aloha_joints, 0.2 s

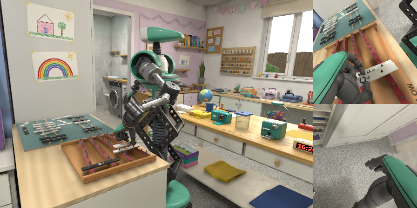R joints -15 8 0 138 0 -97 0, 316 -242 64, -24 -14 -96, 97 1 -24, 96, tips 15 -12 123, 21 106 124, 4 106 125, -13 107 122, -28 104 102. L joints -57 28 80 72 99 -105 -97, -62 610 78, -8 -19 -98, -88 47 -2, 8, tips 18 -30 107, 18 -62 108, 6 -45 62, -10 -42 56, -22 -42 51. Torso joints 321. Base. Camera -434 1375 442, 30 -93 -20, -95 -31 3
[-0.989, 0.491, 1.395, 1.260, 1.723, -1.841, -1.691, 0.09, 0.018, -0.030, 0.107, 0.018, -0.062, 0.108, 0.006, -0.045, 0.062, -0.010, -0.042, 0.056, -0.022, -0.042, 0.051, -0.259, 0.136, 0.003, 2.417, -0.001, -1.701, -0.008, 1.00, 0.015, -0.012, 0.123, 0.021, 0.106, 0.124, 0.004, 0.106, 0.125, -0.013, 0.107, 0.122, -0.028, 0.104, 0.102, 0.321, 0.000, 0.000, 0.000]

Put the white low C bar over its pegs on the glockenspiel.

[-1.024, 0.550, 1.382, 1.093, 1.686, -1.898, -1.891, 0.00, 0.018, -0.038, 0.103, 0.020, -0.054, 0.103, 0.006, -0.044, 0.063, -0.010, -0.043, 0.056, -0.021, -0.041, 0.052, -0.259, 0.136, 0.003, 2.417, -0.001, -1.701, -0.008, 1.00, 0.015, -0.012, 0.123, 0.021, 0.106, 0.124, 0.004, 0.106, 0.125, -0.013, 0.107, 0.122, -0.028, 0.104, 0.102, 0.321, 0.000, 0.000, 0.000]
